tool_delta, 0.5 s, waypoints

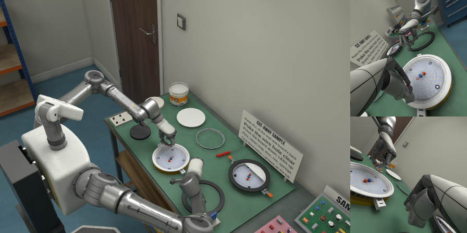R 103 1329 1109, 15 85 51, 23 -53 82, 0, tips 22 47 87, 19 51 134, 7 47 81, -11 44 71. L -40 1322 1265, 1 100 -1, -87 1 50, 0, tips 18 -41 122, 19 -62 123, 7 -48 68, -12 -46 61. Base. Camera 1402, 0 66 75, 100 0 0

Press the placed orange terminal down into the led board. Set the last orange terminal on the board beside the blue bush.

R501500500t500500500i500500500m500500500r500500500 L519456535502499500500t500495499i501505498m500500500r500500500 B500500500
